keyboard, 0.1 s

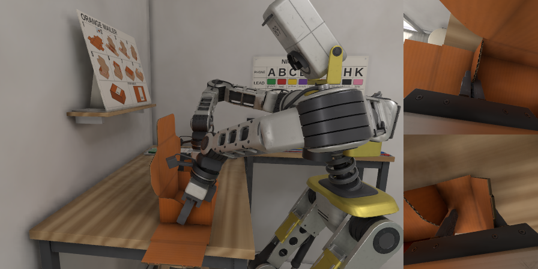R -2 327 861, 0 100 0, 14 0 99, 63. L -47 328 595, -40 92 5, 13 0 99, 3. Base. Camera 349, 0 18 98, 100 -1 0

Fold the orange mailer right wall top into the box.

R> r6 s3 x1 L> x3
